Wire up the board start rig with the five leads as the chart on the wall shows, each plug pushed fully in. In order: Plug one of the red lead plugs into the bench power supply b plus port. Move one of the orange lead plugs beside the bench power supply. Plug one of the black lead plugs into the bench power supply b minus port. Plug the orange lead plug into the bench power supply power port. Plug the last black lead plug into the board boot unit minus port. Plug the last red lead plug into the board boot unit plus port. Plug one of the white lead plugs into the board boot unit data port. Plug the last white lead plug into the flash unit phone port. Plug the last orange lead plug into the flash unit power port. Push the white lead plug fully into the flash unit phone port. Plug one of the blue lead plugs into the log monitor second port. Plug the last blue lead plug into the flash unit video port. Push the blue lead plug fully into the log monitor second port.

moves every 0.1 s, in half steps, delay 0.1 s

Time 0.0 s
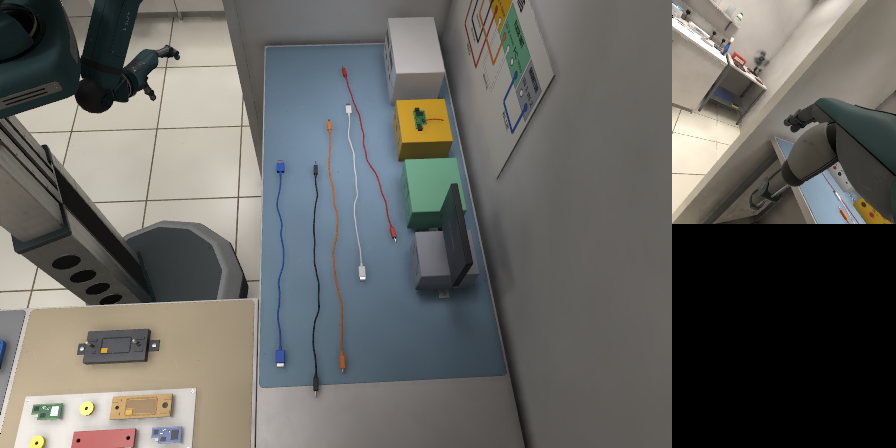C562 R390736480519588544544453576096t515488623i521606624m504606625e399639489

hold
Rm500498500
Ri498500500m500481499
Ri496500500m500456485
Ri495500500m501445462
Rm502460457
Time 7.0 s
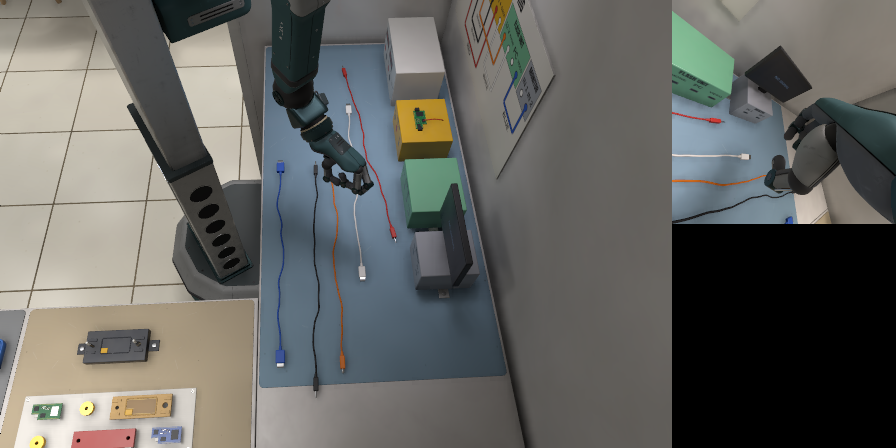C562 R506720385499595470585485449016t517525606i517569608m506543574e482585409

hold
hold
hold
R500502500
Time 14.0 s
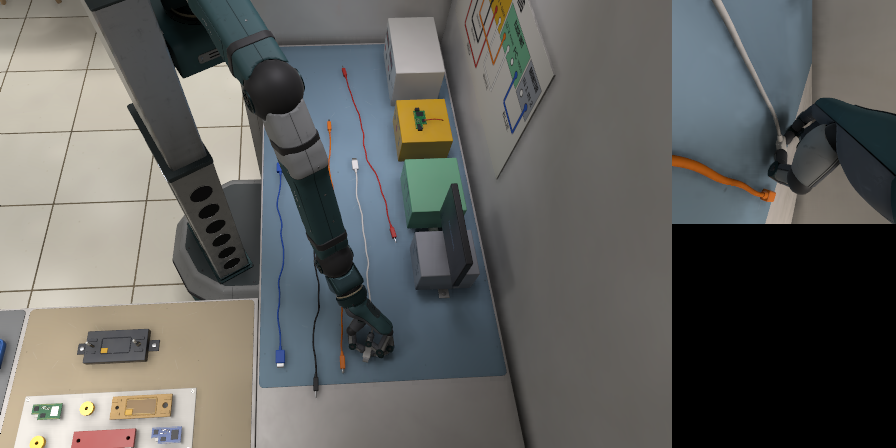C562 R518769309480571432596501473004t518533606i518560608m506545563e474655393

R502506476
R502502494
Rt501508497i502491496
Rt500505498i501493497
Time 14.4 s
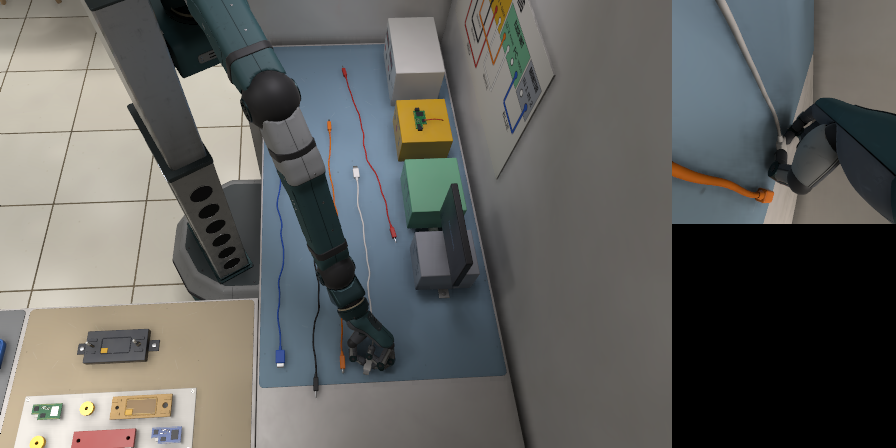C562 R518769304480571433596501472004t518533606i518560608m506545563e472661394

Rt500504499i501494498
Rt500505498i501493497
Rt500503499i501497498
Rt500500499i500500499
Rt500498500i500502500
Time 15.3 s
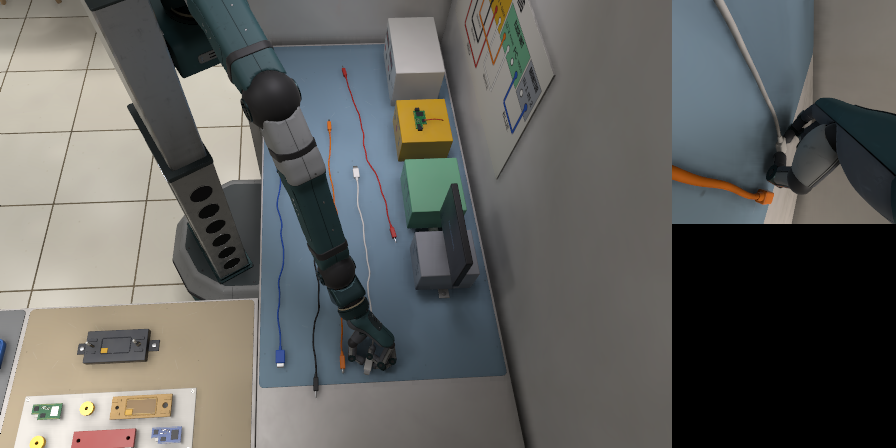C562 R518769305480571432596500472011t517528606i518564608m506545563e472661394

Rt500499500i499505500m500500506
R499484512500500498500m500499507
R495456538504502494500t500502500i500497500m500499505
R494446564509504493500t500505499i501493499m500500499
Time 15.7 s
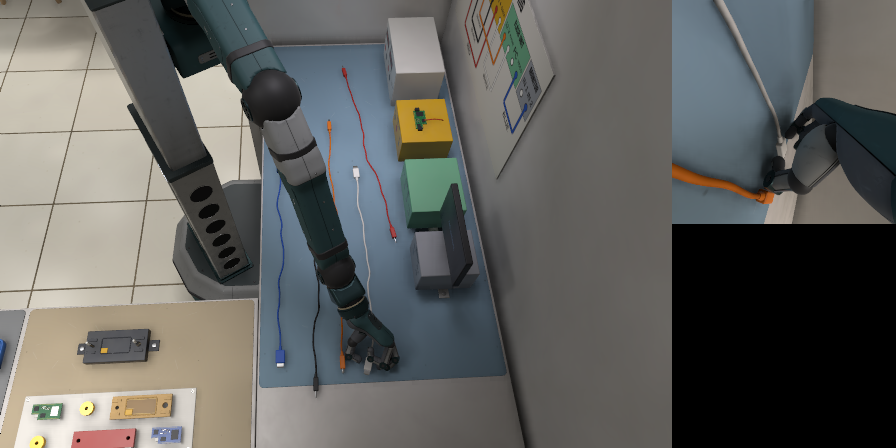C562 R518769306480571433596500472019t517524606i517571607m506544572e472659393

R490464588511504491500t500507498i501491497m500500497
R489486601513504489500t500501500i500499500m500500501
R491496606515506489500t500498501i499503501m500500502
R491498606515504489500i499504502m500500502
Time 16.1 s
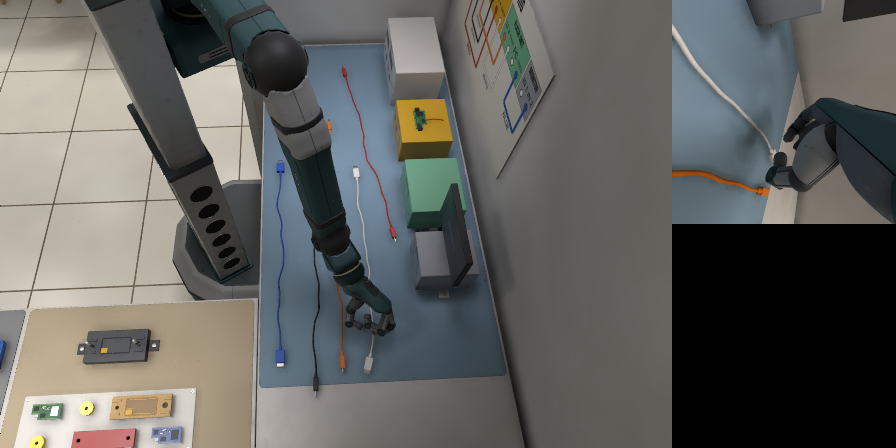C562 R517761324484577438595495469009t517529605i518564606m506543572e476640394

R491500608513504489500m500500501
R489500607513504489500
R491500608515502489500
R491502606515502491500
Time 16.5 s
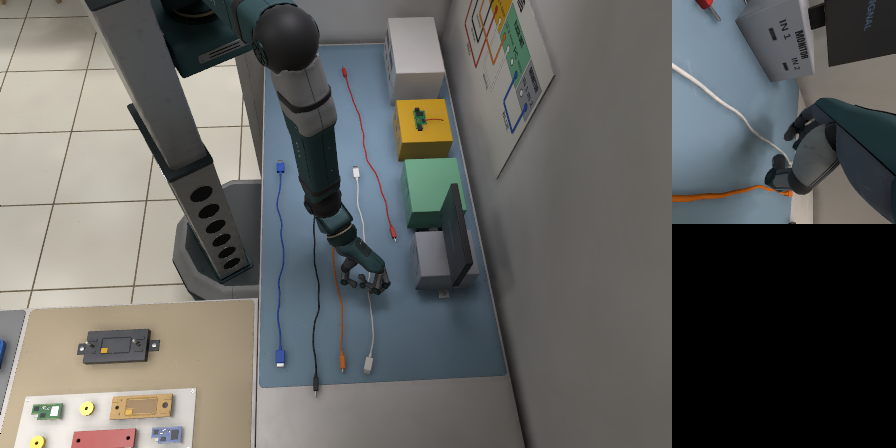C562 R515761348489584447593490466014t517526606i517568608m506543574e481632398

R491502606515502491500
R491502608515500491500
R493500608515500491500
R493500608515498491500
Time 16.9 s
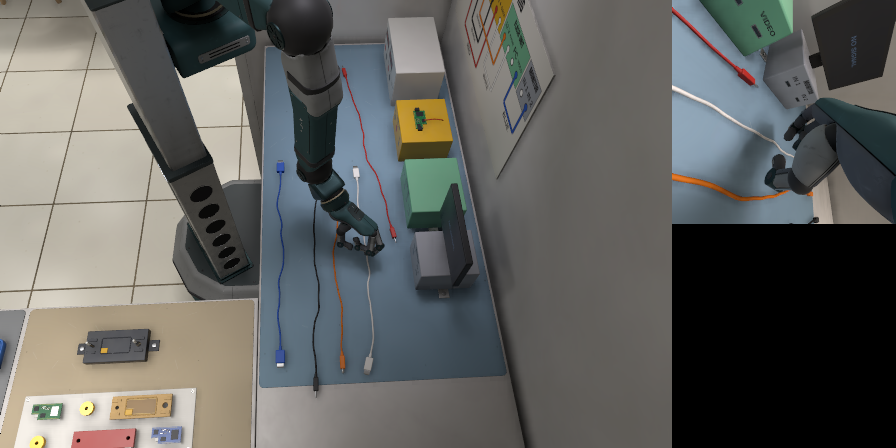C562 R513761371495590456592487464014t517526606i517568608m506543574e486628403

R493500608515498493500
R493502608517496493500
R493502608517494493500
R493500608514494495500
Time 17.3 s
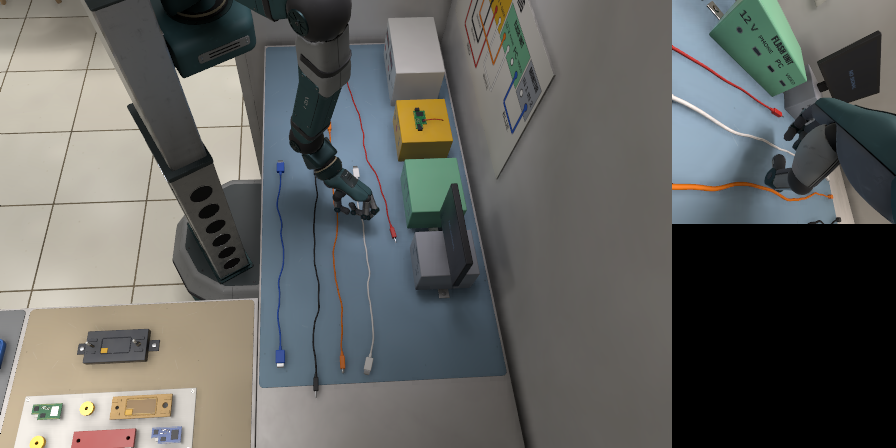C562 R512761395502594466592485464014t517526606i517568608m506543574e494628411

R493500606514492495500
R493502608516490495500
R492502610516488497500
R492500610516486497500
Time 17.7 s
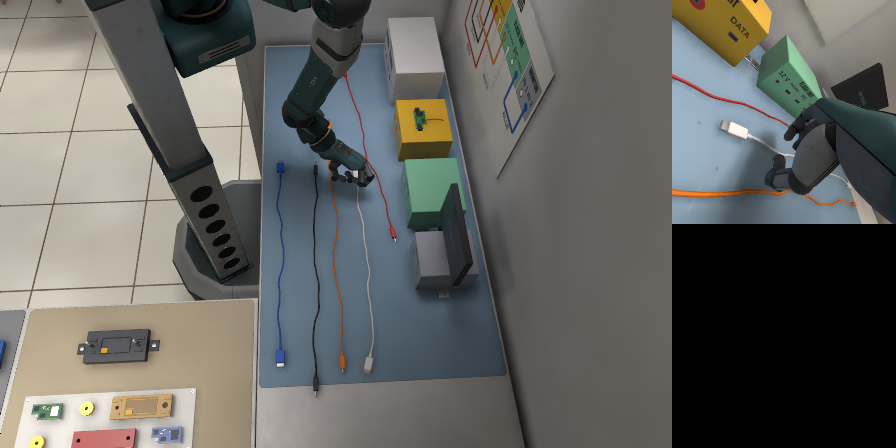C562 R510762418507597477594486468014t517526606i517568608m506543574e502630422

R493500608516486497500
R493502608516484499500
R492502610516482501500
R494500610516480501500
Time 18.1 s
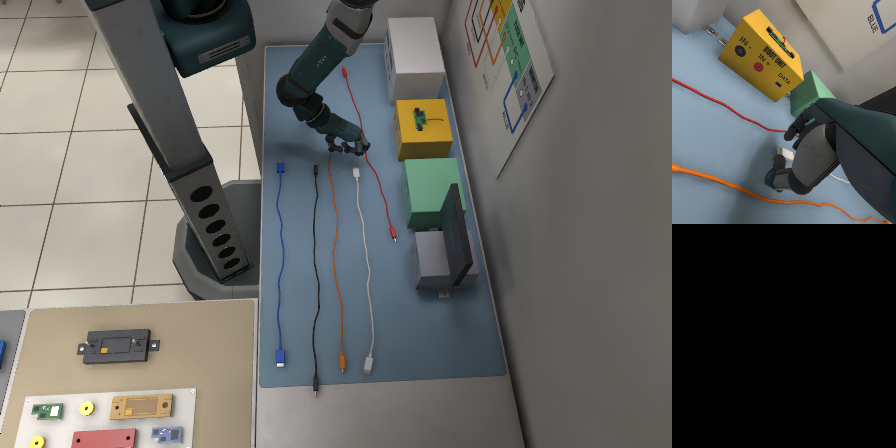C562 R509762442510599490596487477014t517526606i517568608m506543574e510633438

R494500610516478501500
R492500610516478503500
R491500610516478503500
R490500612514476505500
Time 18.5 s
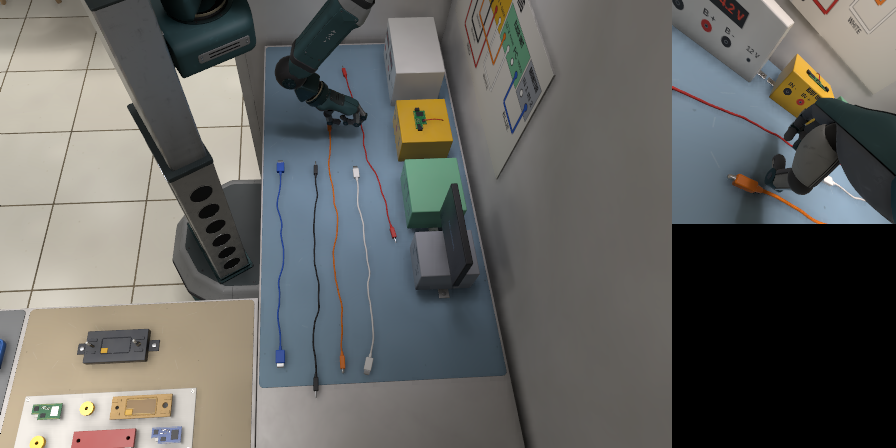C562 R507762466510600502599491491014t517526606i517568608m506543574e515634461

R492500612514476507500
R492500610514478507500
R492500610514480507500
R490504612513480509500
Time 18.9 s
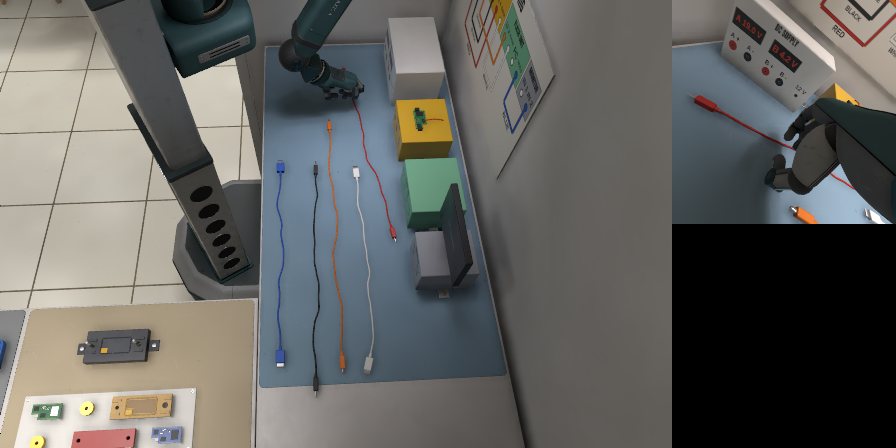C562 R506762489504599513600495507014t517526606i517568608m506543574e512632485

R490508612511482509500
R492508588510488507500
R495502544
R497500512502498500500
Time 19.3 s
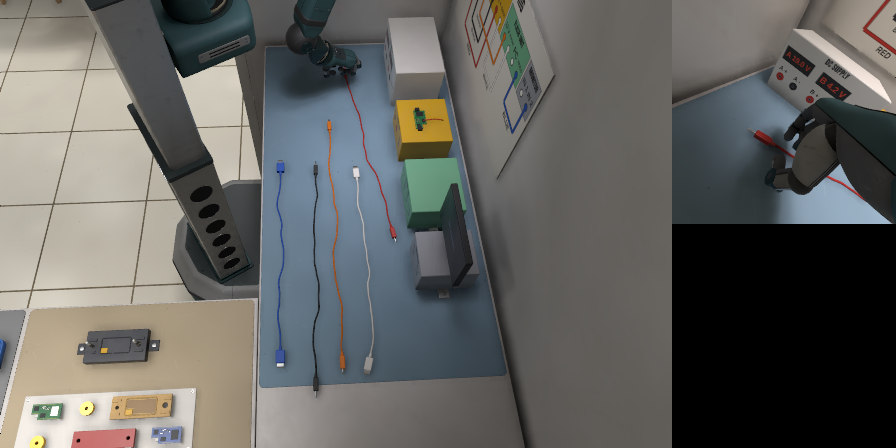C562 R504763511496598521598500519014t517526606i517568608m506543574e505630504

R498500500
hold
R505508508t500501500i500498500
R516526523500496500500t501504499i501496499m500500498
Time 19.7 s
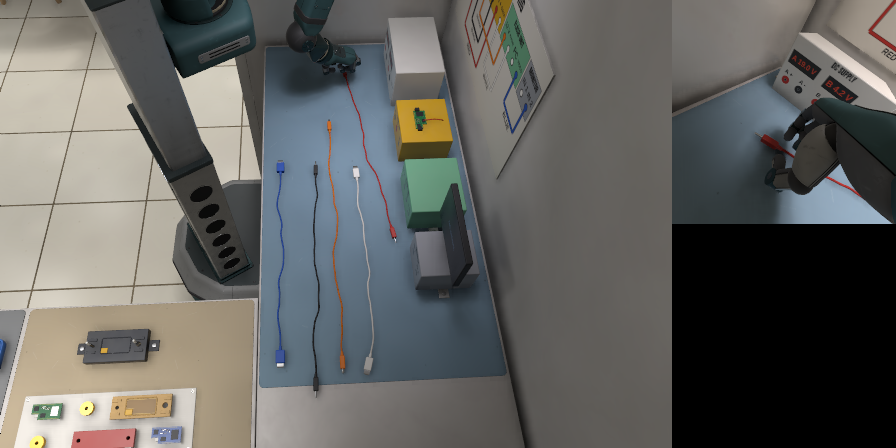C562 R504763513496597522598500520014t517526606i517568608m506543574e504630505

R520536525t500501500i500499500m500501500
R511536515500498500500
R504526504
R500512498m500500501
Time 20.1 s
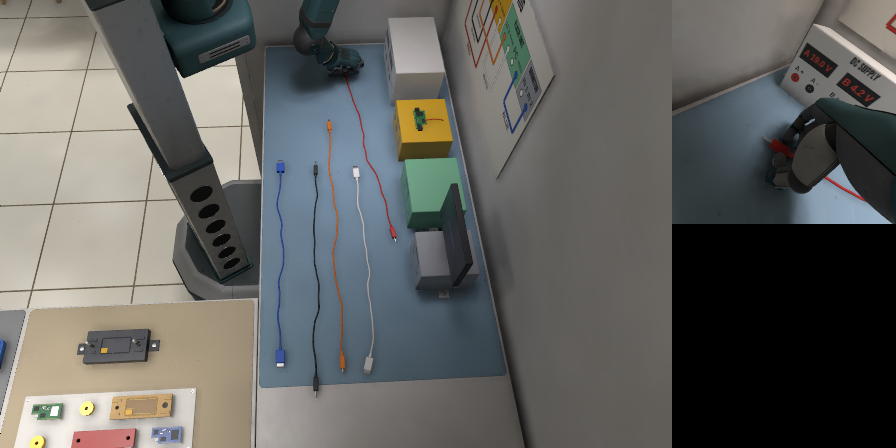C562 R507770517495597522598500522012t517528606i517566608m506544573e504635507

hold
hold
Rt500504501i501495501
hold
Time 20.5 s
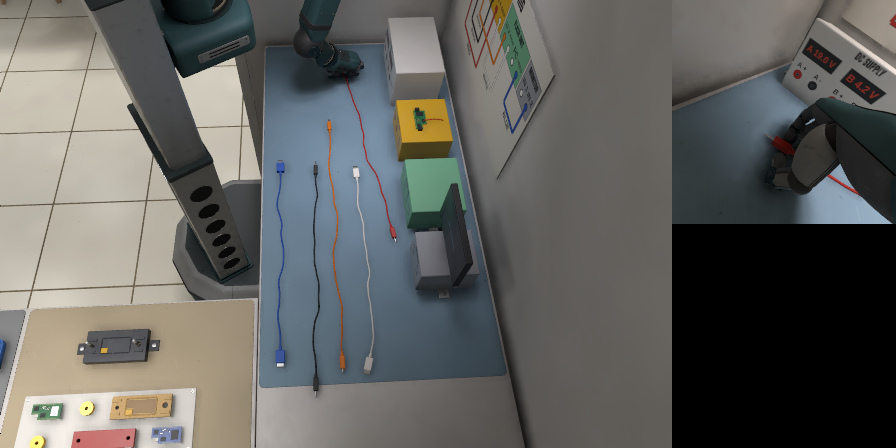C562 R507771517495597522598500522012t518527606i517566607m506544574e504636507

hold
Rt499504500i500495500
Ri500495500
Ri500495500
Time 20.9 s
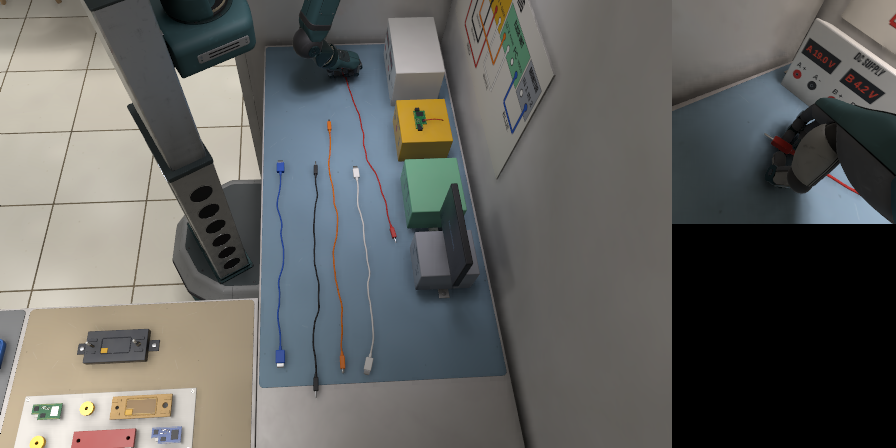C562 R507771517495597522598500522007t518530606i518561608m506544574e504636507

Rt500498500i501495500
Ri501495500
R498504500i501495500
Ri500495500
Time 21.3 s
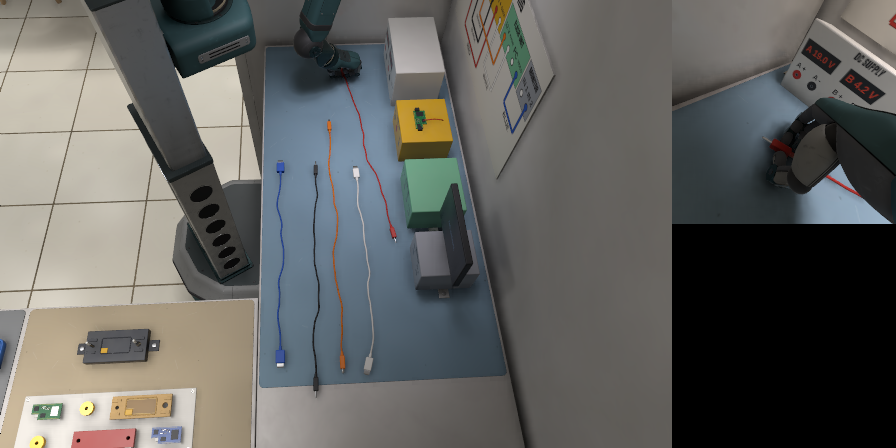C562 R507771517495597522598499522005t518530606i519556608m506544574e504636507

Rt499500500i500499499
Rt500504499i500497498m500500499
Rt500508497i501494496m500500497
Rt501509497i502491495
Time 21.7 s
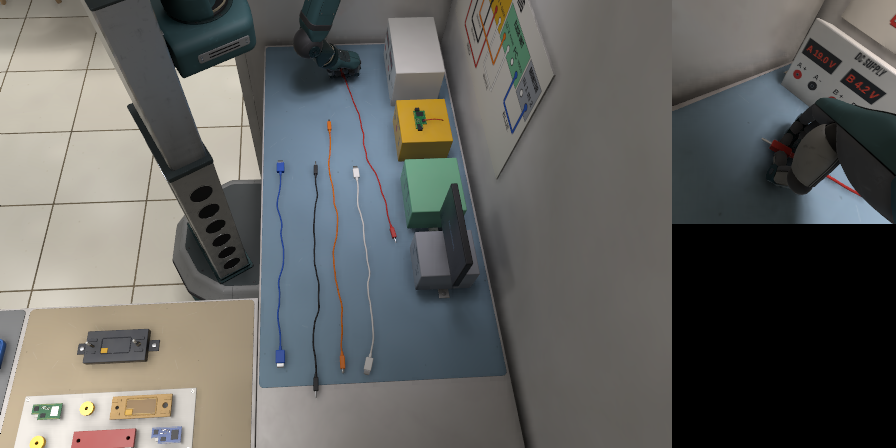C562 R507771517495597522598500522002t518531605i519554607m506544574e504636507

Rm500500497
Rm500500497
Rm500500497
Rm500500497
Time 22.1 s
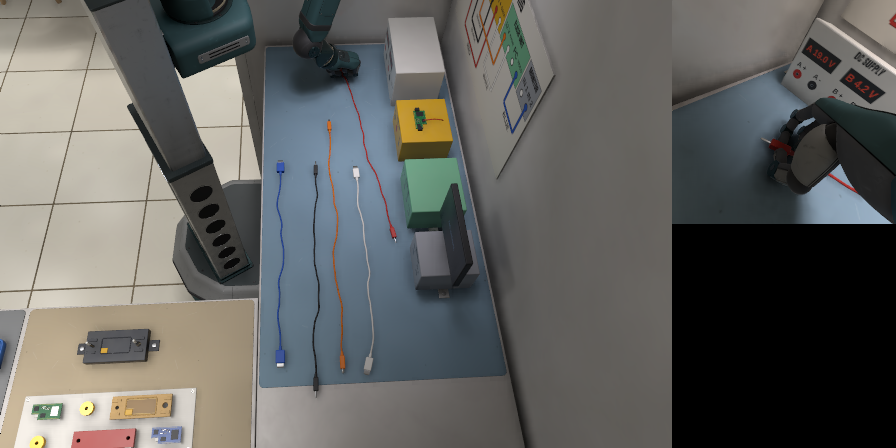C562 R507771517495597522598500522001t519534606i522555608m506544570e504636507

hold
R502502500502502500500m500500497
R506500500512516503500
R510500499524530504500m500500497
R510500499532536504500
